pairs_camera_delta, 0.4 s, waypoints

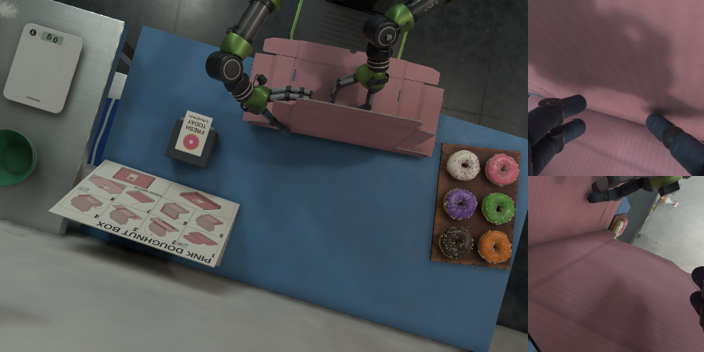R 88 -170 1257, 94 30 17, 31 -51 -80, 126, tips 0 -80 143, 12 73 147, -12 73 147. L 233 -209 1359, -58 58 58, 80 56 24, 52, tips 0 35 145, 12 -34 146, -12 -34 146. Base. Camera 1377, 0 -3 -100

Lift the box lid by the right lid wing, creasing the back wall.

R: position x=+10 y=-30 z=+12 rotation rx=-10.8 ry=-2.2 rz=-0.5 grip=-8 thumb thumb_x=+0 thumb_y=+7 thumb_z=+4 index index_x=+0 index_y=+0 index_z=+0 middle middle_x=+0 middle_y=+0 middle_z=+0 | L: position x=+1 y=+0 z=+13 rotation rx=+2.0 ry=-0.5 rz=+0.3 grip=+12 thumb thumb_x=+0 thumb_y=+12 thumb_z=+1 index index_x=+0 index_y=+0 index_z=+0 middle middle_x=+0 middle_y=+0 middle_z=+0 | base forward=+0 left=+0 turn_left=+0.0
